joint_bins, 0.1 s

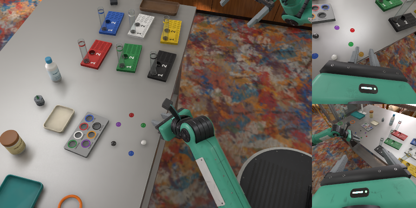R joints 45 33 -21 130 -109 83 2, 525 -100 1135, 45 73 -52, 87 -49 6, 110. L joints 26 40 -31 112 -143 60 16, 646 214 880, 68 -33 -65, -43 -90 1, 32. Torso joints 624. Camera 442 692 1692, 24 -53 -81, -91 -42 0

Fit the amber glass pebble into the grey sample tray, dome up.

128 128 128 128 128 128 128 255 128 129 128 127 129 127 127 74 128
